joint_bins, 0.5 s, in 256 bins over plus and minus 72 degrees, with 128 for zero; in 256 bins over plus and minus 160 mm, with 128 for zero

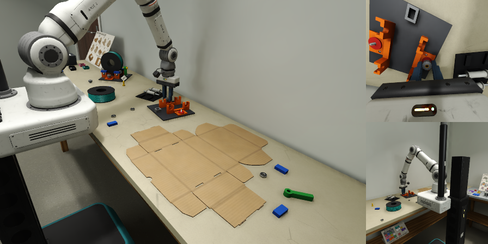R joints -8 47 104 0 29 167, 584 76 859, 0 0 -100, -36 93 0, 24. Torso joints 571. Base. Camera -55 -822 1294, 57 68 -46, 78 -62 5

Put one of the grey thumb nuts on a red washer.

128 128 128 128 128 126 90 128 128 128 128
